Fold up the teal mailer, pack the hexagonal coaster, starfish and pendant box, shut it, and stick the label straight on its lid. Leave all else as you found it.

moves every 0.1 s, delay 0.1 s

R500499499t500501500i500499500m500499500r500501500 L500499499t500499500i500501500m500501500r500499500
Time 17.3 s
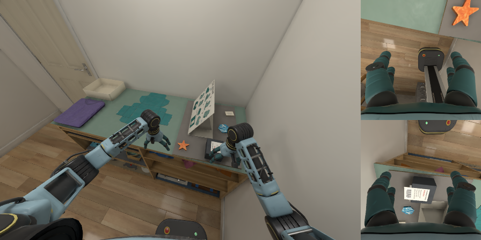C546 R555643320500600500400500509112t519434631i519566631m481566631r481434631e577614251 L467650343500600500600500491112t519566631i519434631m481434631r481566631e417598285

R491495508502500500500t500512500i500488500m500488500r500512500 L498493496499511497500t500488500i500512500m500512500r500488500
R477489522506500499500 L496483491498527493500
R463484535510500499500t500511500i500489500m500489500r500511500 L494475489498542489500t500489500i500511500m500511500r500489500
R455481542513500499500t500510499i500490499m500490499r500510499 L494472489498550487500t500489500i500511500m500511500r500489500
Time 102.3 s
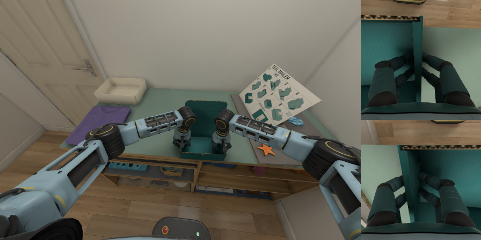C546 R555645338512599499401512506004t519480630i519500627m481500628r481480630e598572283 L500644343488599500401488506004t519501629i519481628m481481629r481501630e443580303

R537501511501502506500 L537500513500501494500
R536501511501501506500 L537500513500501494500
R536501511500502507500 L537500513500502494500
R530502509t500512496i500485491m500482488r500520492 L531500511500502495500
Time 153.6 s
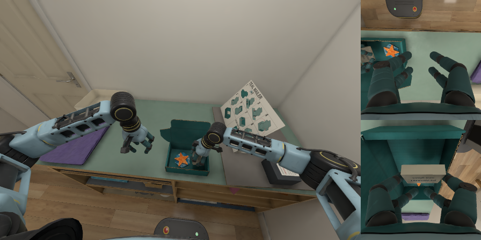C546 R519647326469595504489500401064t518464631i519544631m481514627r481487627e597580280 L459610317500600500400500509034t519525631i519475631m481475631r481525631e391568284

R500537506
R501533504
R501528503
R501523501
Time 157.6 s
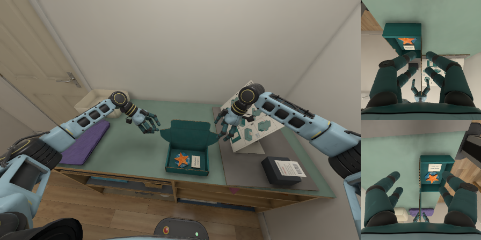C546 R549614344474597503490500401081t519452631i519549631m481548631r481452631e606565278 L466621352564576493511500599017t519517631i519483631m481483631r481517631e398577287

L502499499
hold
hold
hold
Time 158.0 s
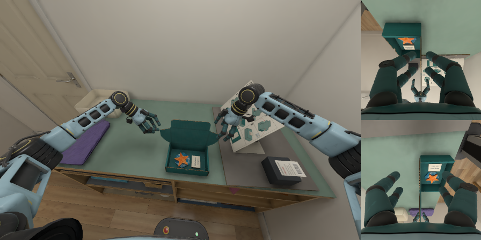C546 R549614344474597503490500401081t519452631i519549631m481548631r481452631e606565278 L467621353564576493511500599017t519517631i519483631m481483631r481517631e398577287

hold
R498509501499500500500t500511500i500488500m500489500r500512500 L507507499498500501500
R496519503497500501500e490504509 L513515499497499501500
R494524504t500511500i500488500m500489500r500511500 L517519499
R495523503t500511500i500489500m500489500r500512500 L516519499498499500500
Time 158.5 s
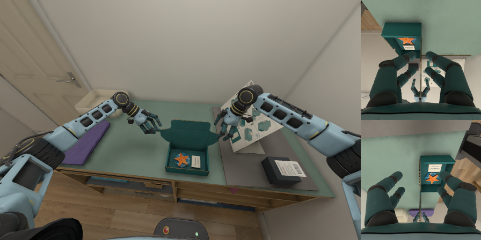C546 R549616344474597501490499401066t519459631i519542631m481541631r481459631e605565279 L469623353564577492511502599017t519517631i519483631m481483631r481517631e400578288

R495520500t500512500i500488500m500488500r500512500 L514516498499500500500
R495519498500500500500t500512500i500488500m500488500r500512500 L514515497
R495519498t500513500i500488500m500488500r500513500 L513514496
R495518498t500506500i500491500m500491500r500509500 L512514497
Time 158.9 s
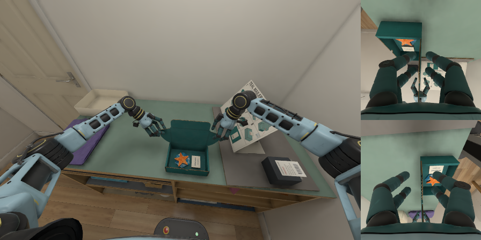C546 R547624345474596500490497401041t519472632i519529631m481529632r481472631e603567280 L474629352564576490510504599017t519517631i519483631m481483631r481517631e403581289

R496513499t500509497i500487496m500487496r500513496 L508510497
Rt500504500i500495500m500495500r500505500 L505505498
Rt500510497i500487496m500487496r500513496
Rt500517493i500476489m500475489r500524489
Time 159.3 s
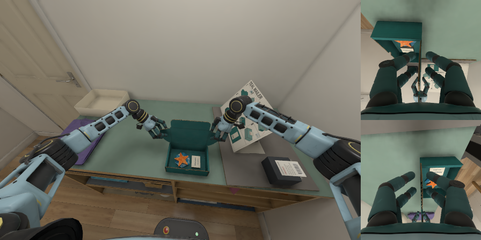C546 R545629345474596499490496401018t519483630i519517630m481517630r481484630e602569281 L477633352564577490510504599017t519517631i519483631m481483631r481517631e405582290

Rt500503499i500495499m500495499r500505499
Rt500494503i500508503m500508503r500491503
Rt500490504i500512505m500512504r500488504
Rr500489504
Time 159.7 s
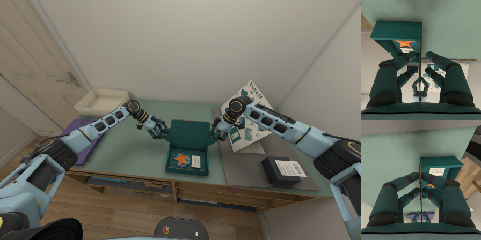C546 R545629345474596500490497401005t519489629i519509628m481510628r481491628e602569281 L477633352564577490510504599017t519517631i519483631m481483631r481517631e405582290

Rt500498500i500504501m500504501r500496501
Rm500500501
Rt500501500i500499500m500499500r500501500 L500499498
Rr500501500
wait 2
R499499496500510499500t500505500i500495500m500495500r500506500 L500499495500490501500t500495500i500505500m500505500r500496500
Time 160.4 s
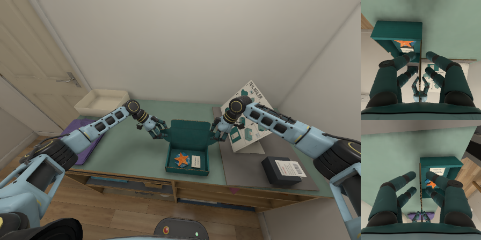C546 R545629345474596500490497401018t519483631i519517631m481517631r481483631e602569281 L477633352564577490510504599017t519517631i519483631m481483631r481517631e405582290

R498499493500520499500 L501499492500479501500
R497499489500528499500t500505500i500495500m500495500 L501499488500471501500t500494500i500505500m500505500r500496500
R496498488500531499500t500501500i500498500m500499500r500502500 L501498486501469501500i500504500m500504500r500496500e473494478
R495498489500532499500t500507497i500489495m500489495r500511495 L502498486501468501500t500497499i500503499m500503499r500497499e476492481
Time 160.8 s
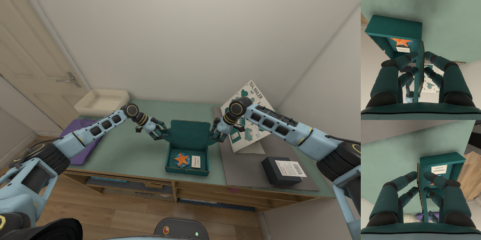C546 R545629343475597504473497404009t519487631i519513631m481513631r481487631e604570279 L477633350563577502492504600009t519512631i519487631m481487631r481514631e400582285

R495499490500532499500t500514493i500479489m500479489r500521489 L504498487500468500500t500490495i500514493m500515493r500487494
R494500491500532499500t500519490i500473484m500472484r500527484 L505499488500468500500t500483491i500523487m500524487r500478488
R493500492500532499500i500480488r500520488 L507499489500469500500r500479489
R493499492500532499500t500517491i500480488m500474485r500521487e499499501 L508499489500468500500i500516491r500485492
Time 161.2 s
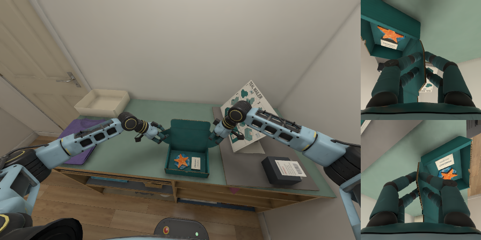C546 R544628341480597513440498420000t519490630i519504628m481510630r481496628e606570277 L478633347557578525457503590000t519510630i519496628m481491630r481506628e393580279

R492499492500532500500t500518491i500479487m500474484r500522486 L509499489500468500500t500485492i500517490m500522487r500484491
R491499493500532500500 L510498490501468500500t500484492m500522487r500483490
R491499493501532500500 L510499491501468500500i500518489
R490500493502532500500t500517491m500475485 L511499492502468499500i500519489m500522487r500481489
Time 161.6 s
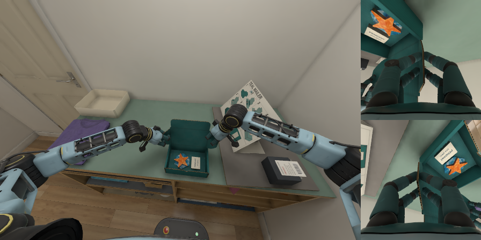C546 R542629339487597519415499447000t519491629i519504628m481509629r481495628e606570277 L480633344544579543428502569000t519509629i519496628m481492629r481506628e393582277

R489500493503532500500 L511500492503467499500
R488500494503532500500t500516492i500480487m500476486r500522486 L512500492504467499500
R488501494504531500500 L512501491505468499500
R488502493506529500500 L512501491506470499500
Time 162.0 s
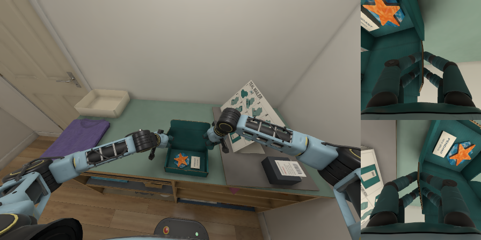C546 R539629337495597525402500482000t519491629i519504628m481508629r481495628e603572278 L482633342525577558408501539000t519509629i519496628m481493629r481506628e399591277

R489503490508527500500i500480488m500477487r500522486 L511503490509472498500m500520488
R490505486513522500500 L508505487513476497500
R491508482518517500500 L506508484518482497500t500486493i500519489m500519489r500481489
R492512478524511499500 L503512480523489497500
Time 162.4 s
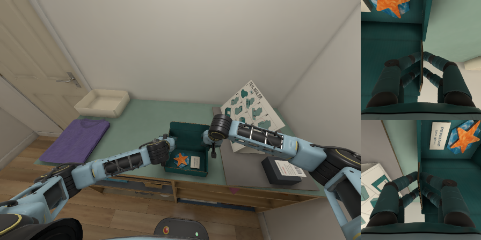C546 R536630335505594534401500514000t519491629i519504628m481508629r481495628e600575279 L485634340506571570400502507000t519508629i519495628m481493629r481506628e409600277

R494516475528505498500t499515493i500481488m500478488 L501516479528494497500
R495520475530501498500e503519485 L499519479531498497500t499487494i500518489m500518490
R496523476531499497500 L499521480532500498500
R497526478531498496500t500514493m500479488r500521487 L499523482532502499500
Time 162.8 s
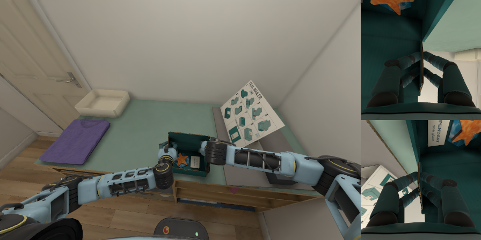C546 R534634329511580559403496523000t519491629i519504628m481508630r481495628e602581276 L485638335500548588400506497000t519508629i519495628m481493629r481507628e411605270

R498526480529497495500i500481489 L499523484530503499500
R498520486521497496500i500482489 L500517488522504500500
Lm500517491r500482489
R499505496
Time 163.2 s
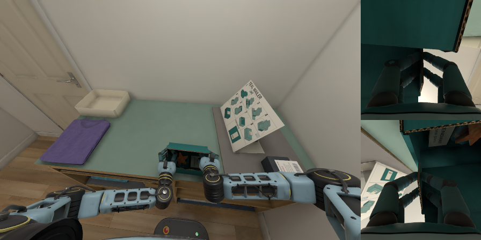C546 R534640323512556582402493520000t519491629i519504628m481508629r481495628e600589272 L485644330503516599400508501000t518509629i519495628m481493629r481507628e412609265

L501501498501500501500
Lt500488494i500517490m500515492
hold
Rt500507497i500490495m500489495r500512494
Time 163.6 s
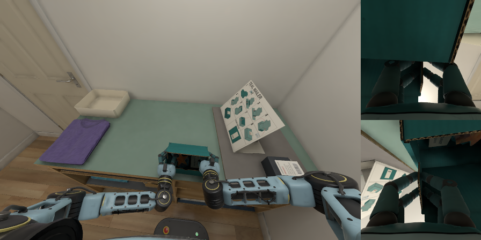C546 R534641322512553584402493519000t519491629i519504628m481508629r481494628e600590270 L485645329504512599400508503000t519509629i519495628m481494629r481507628e413609264

Rt500501500i500499500m500499500r500499500
Rt500498500i500502500m500502500r500498500
Rt500496500i500504500m500504500r500496500
Rt500496500i500505500m500505500r500497500
Li500518489m500516491r500480488
Rt500499499
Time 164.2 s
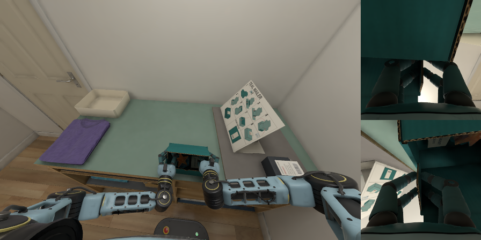C546 R534641322512553584402493518006t519486630i519508628m481511630r481489629e600590270 L485645329504512599400508503000t519509629i519495628m481493629r481507628e413609264

Rr500500499
R499499497r500500499
R499496494
R500491487499499500500
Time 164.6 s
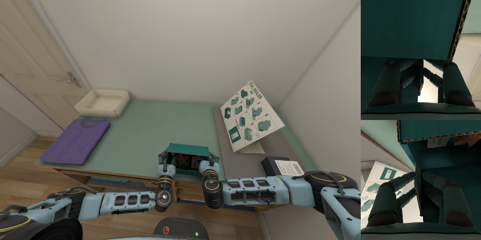C546 R534641322512553584402493518010t519484629i519510629m481513630r481488629e600590270 L485645329504512599400508503000t519509629i519495628m481493629r481507628e413609263

R503485479497498499500
R509479473491497499500t500502500
R517474471483496498500r500501500
R525469477472497497500t500500501i500504501m500503500r500497501e531463493 Li500518489m500518490
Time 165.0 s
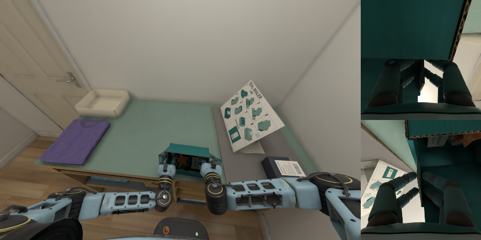C546 R534638316510556582402494516010t519485629i519510629m481513630r481488628e602588269 L485645329504513599400507503000t519509629i519496628m481492630r481506628e413609264

R531465485460499495500t500498501i500505501m500502500r500496502e527453501
R529461492455499497500i500505502m500501500e522453503 Lt500487494i500519488m500520489
R521458498459497503500t500498501i500504502r500497502e520457498
R510457502464497509500i500503501m500501501r500498501
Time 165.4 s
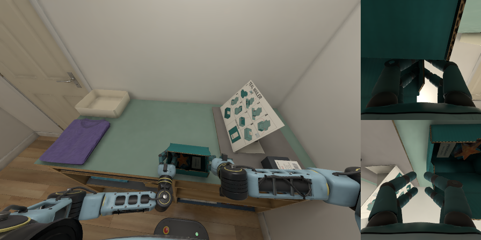C546 R543628310512582555401505514014t519484630i519514629m481516630r481485630e612575268 L485645329504512599400507503000t519509630i519496628m481492630r481505628e413609264

R498458506464498510500m500501501
R484461509463499508500t500499500r500499500
R469466511462500506500i500501500m500501500r500499500
R456473511464500504500r500499500
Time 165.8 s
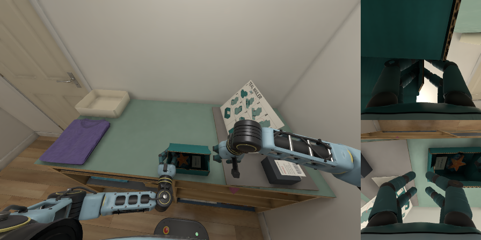C546 R544615310503599517401501510018t519483631i519517631m481517631r481483631e612566271 L485645329504512599400507503000t519509630i519496628m481492630r481506628e412609264

R446483511467500504500r500499500e442496551
R441494510472499503500e439494545
R440504508476500503500e439498536 L499500499
R446513504482500502500
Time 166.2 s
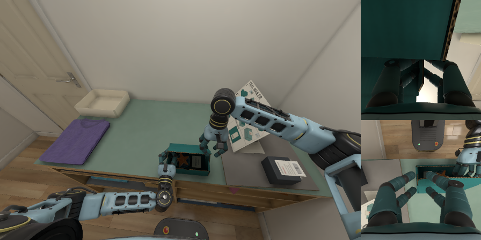C546 R529609313498597477400501510019t519482631i519517631m481518631r481482631e595564287 L485645329504513599400507503000t519509630i519496628m481492630r481505628e413609263

R455518498487500502500
R469521492492500502500
R481521488
R491521485501501501500
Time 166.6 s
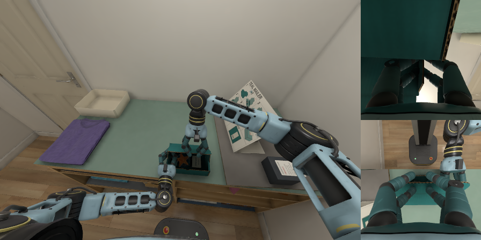C546 R513613313497591459400501509019t519482631i519517631m481518631r481482631e579567294 L485645329504513599400507503000t519509630i519496628m481492630r481505628e413609263

R496521485505500500500
R499523486508500499500
R500524488511500499500
R500526491514500498500m500504502
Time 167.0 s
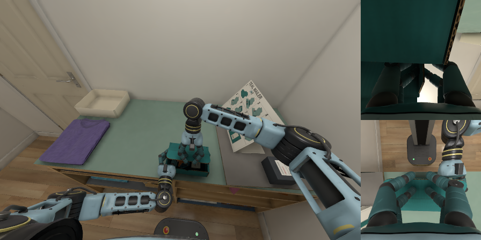C546 R510620309497592462400500510019t519482631i519517631m481516630r481482631e579570293 L485645329504512599400507503000t519509630i519496628m481492629r481505627e413610263

R500527494517500498500
R500516496513500499500
R501494497503500500500m500505503r500499501
R501481499496500501500
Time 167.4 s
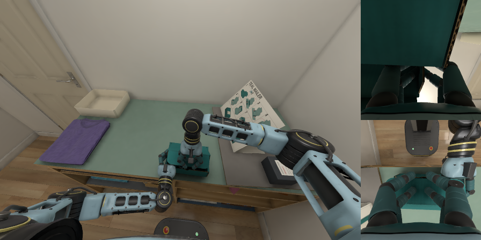C546 R510627307498598478400500510019t519482631i519517631m481516630r481482631e582572292 L485645329504511599400507503000t519509630i519496628m481492629r481505627e413610263

R501483500m500505502 Lm500519490r500480488
R501492499497500500500
Rm500504501
Rr500501499
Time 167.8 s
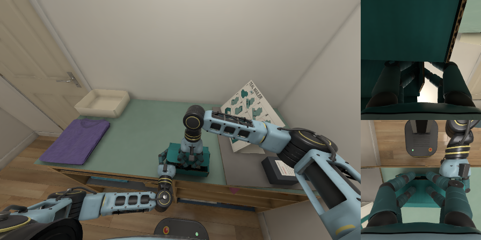C546 R510622307498597475400500510019t519482631i519517631m481518632r481481632e582571292 L485645329504512599400507503000t519509630i519496628m481492629r481506628e413609263

hold
Lt500490496i500515491m500514493r500485491
L501499499500501500500t500497499i500505498m500505498r500495498
Rm500502500 L501499498t500501500i500499500m500499500r500501500
R500500498500501500500 L501499494500502500500t500503500i500497500m500497500r500503500
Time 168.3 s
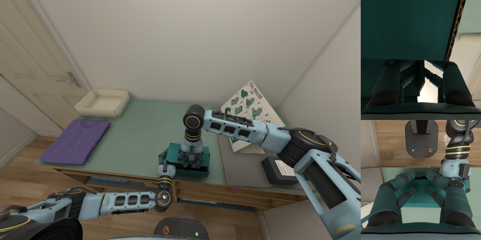C546 R510622307498597475400500510019t519482631i519517631m481519632r481482631e582571292 L485645329504512599400507503000t519510630i519495628m481492629r481507628e413609263

L501498487t500505500i500495500m500495500r500505500
L497497476499502502500t500518500i500479502m500481501r500520502e491497496
Rm500502500 L492496466497503505500t500532499i500468503m500470501r500537501
Rm500501500 L481495463494505510500t500530499i500469502m500471501r500533501
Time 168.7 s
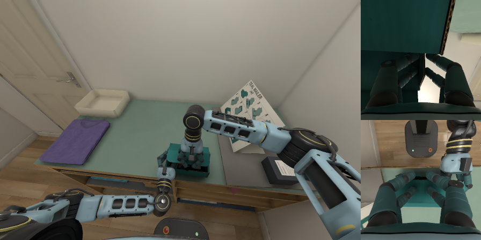C546 R510622307497597475401500511019t519482631i519517631m481519631r481482631e582571292 L484644324506513599400506505020t519521631i519485629m481482630r481517629e411609262

R500500498500501500500 L472495466489508515500t500517500i500478501r500520501
L463496479483511521500t500504501
L460495494477512525500t500499501
L461492508472513526500
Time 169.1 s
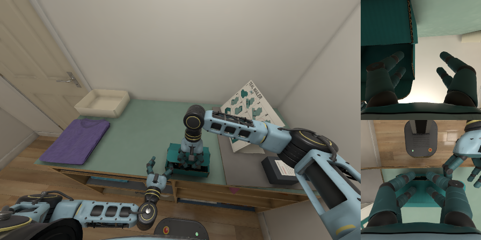C546 R510622307497597475401500511019t519482631i519517631m481519631r481482631e583571292 L475644315512529595402490515069t519544631i519459631m481458631r481543631e400602260

Rm500500501 L465490518469513525500
R501500498 L471490526469515525500i500499500
R501502497500501500500 L476492533471517525500
R501509492501501500500e502501499 L482494541474521526500
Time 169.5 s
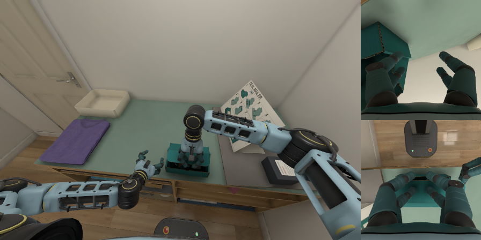C546 R510622307497597475401500512019t519482631i519517631m481519631r481482631e583571292 L464642320512562577412471537069t519543631i519458631m481457631r481543631e387586263

R500518487502501499500 L487496547477525526500
R500524484503500499500m500499500 L493498552480528525500e513482538
R499527483504500499500 L500500555482529523500
R499527484505500500500 L510504557483530520500
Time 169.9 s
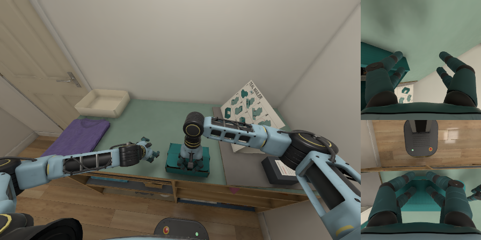C546 R510628303498597477401501512019t519482631i519517631m481519632r481482631e584572291 L459642336509583555437461568070t519543631i519457631m481457631r481543631e387577273

R499528485505500500500 L519508558485530518500
R500529485506500500500m500499499 L528511557486530515500
R500526487 L535513555488529512500
R501510494499500500500 L541514548489526505500
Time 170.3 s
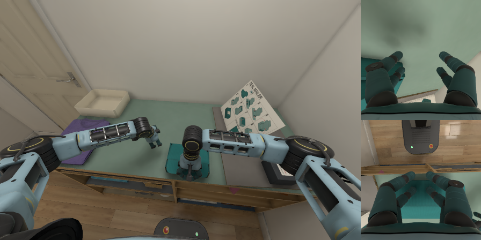C546 R509638298498599484401500512019t519482631i519517631m481518631r481482631e584577289 L466646357507594535476468592070t519543631i519457631m481457631r481543631e404577292

R502491502492500501500 L546515541489522496500
R502476508487500502500 L551516529489516484500
R502470511485500502500 L556518518488511474500
R501468511484500502500 L559519509488507468500
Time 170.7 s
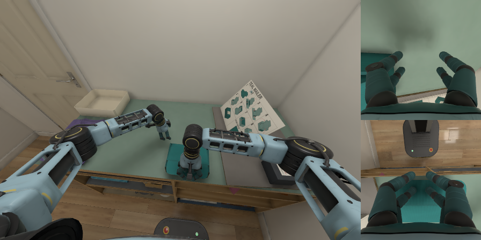C546 R509635299497597475401500512019t519482631i519517631m481518631r481482631e584577289 L480651368520596520494481598070t519543631i519457631m481457631r481543631e419579299

R500468509485500502500 L561518503488504467500
R500472504486500502500 L561516495491502473500
R500477498488500502500 L560514488494500480500
R499486490490500501500 L552510481497500488500
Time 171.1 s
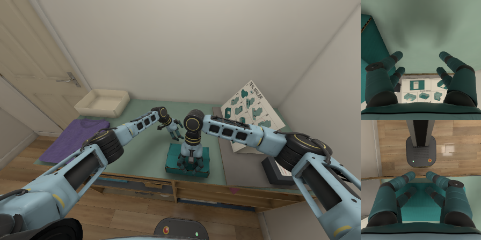C546 R510625301495591459401500512019t519482631i519517631m481518631r481482631e582574290 L501656370552585506496496600070t519543631i519457631m481457631r481543631e439584300

R498494482492500501500 L540507478
R497503476e502504498 L524504482499500498500
R496509475497500500500 L511501489
R497509481498500500500
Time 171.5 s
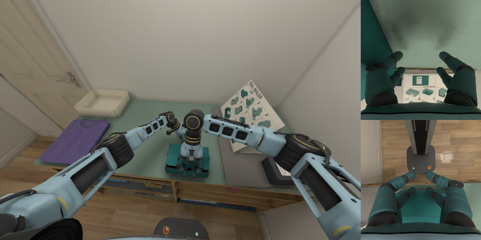C546 R509623296494587452401500512019t519482631i519517631m481518631r481482631e581575290 L514658364558581504495498600070t519543631i519457631m481457631r481543631e447587299

hold
hold
hold
hold
hold
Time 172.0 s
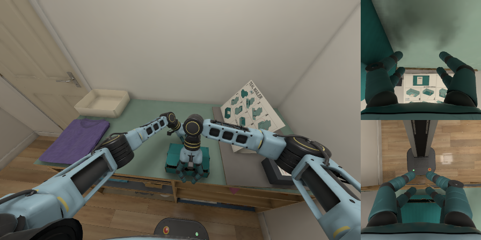C546 R508625292494587450401500512019t519482631i519517631m481518631r481482631e582576290 L514658364559581504495499600070t519543631i519457631m481457631r481543631e447587298

hold
L499499497
hold
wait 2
R500508501 L500498496500501500500
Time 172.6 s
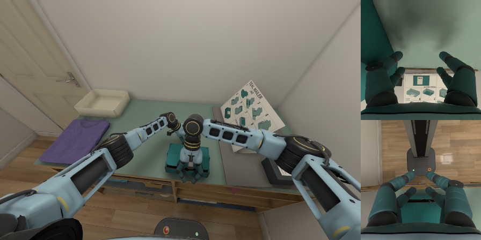C546 R508625293494587450401500512019t519482631i519517631m481518631r481482631e582576290 L514658364559581504495499600070t519543631i519457631m481457631r481543631e446588298

R500515504501501500500 L500498495
R500522506503501500500 L500499495
R500524508505501499500 L500499496
R501525508507500499500
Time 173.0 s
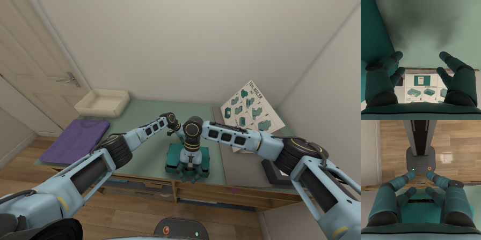C546 R508630294494587452401500513019t519482631i519517631m481518631r481482631e582577289 L515658363558581503496499600070t519543631i519457631m481457631r481543631e446588298

R501525509508500499500
R502525510510500499500m500501501r500500501
R502525512512500498500
R502523514515500498500 Li500497499
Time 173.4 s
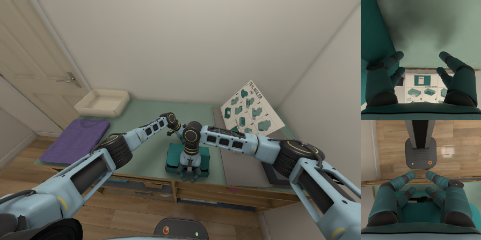C546 R509639298495591460401500513019t519482631i519517631m481518631r481482631e581579289 L515658363559581503496499600068t519543631i519459631m481457631r481543631e446588299

R502522515517500498500
R502521516519500498500
R502520516521500497500 Li500496499
R502520516521500497500
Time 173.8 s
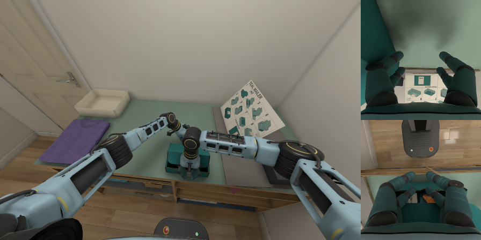C546 R510646303498598478401500513019t519482631i519517631m481518631r481482632e581580288 L515658363558581503496499600068t519543631i519458631m481457631r481543631e446588298

R502519515520500497500e500499500 Li500496500
R502514510514500498500r500501499
hold
Li500496500
